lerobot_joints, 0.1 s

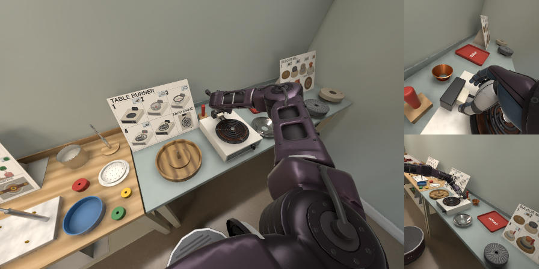R joints 90 51 -119 74 49 -65 143, 603 -423 147, 44 0 -90, 0 -100 0, 54, tips 13 9 105, 18 74 106, 3 76 105, -10 78 102, -24 79 90. Torso joints 719. Base. Head -29 49. Camera 120 -40 638, 58 -31 -75, -48 -88 0
{"j1.pos": 90.5, "j2.pos": 50.7, "j3.pos": -118.6, "j4.pos": 74.5, "j5.pos": 49.4, "j6.pos": -65.5, "j7.pos": 143.2, "grip.pos": 66, "thumb_x.pos": 13.0, "thumb_y.pos": 8.9, "thumb_z.pos": 105.2, "index_x.pos": 17.6, "index_y.pos": 74.0, "index_z.pos": 106.1, "middle_x.pos": 3.5, "middle_y.pos": 76.1, "middle_z.pos": 105.5, "ring_x.pos": -10.4, "ring_y.pos": 78.0, "ring_z.pos": 102.4, "little_x.pos": -23.7, "little_y.pos": 79.1, "little_z.pos": 90.2, "t1.pos": 719.3, "forward.pos": 0.0, "left.pos": 0.0, "turn_left.pos": 0.0, "pan.pos": -28.6, "tilt.pos": 48.8}

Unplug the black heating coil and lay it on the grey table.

{"j1.pos": 89.2, "j2.pos": 50.3, "j3.pos": -118.4, "j4.pos": 73.9, "j5.pos": 48.7, "j6.pos": -64.9, "j7.pos": 144.1, "grip.pos": 77, "thumb_x.pos": 12.1, "thumb_y.pos": 0.9, "thumb_z.pos": 104.4, "index_x.pos": 17.6, "index_y.pos": 77.6, "index_z.pos": 105.1, "middle_x.pos": 3.4, "middle_y.pos": 77.7, "middle_z.pos": 105.5, "ring_x.pos": -10.4, "ring_y.pos": 78.0, "ring_z.pos": 102.4, "little_x.pos": -23.7, "little_y.pos": 78.9, "little_z.pos": 90.4, "t1.pos": 719.3, "forward.pos": 0.0, "left.pos": 0.1, "turn_left.pos": 0.0, "pan.pos": -28.6, "tilt.pos": 48.8}
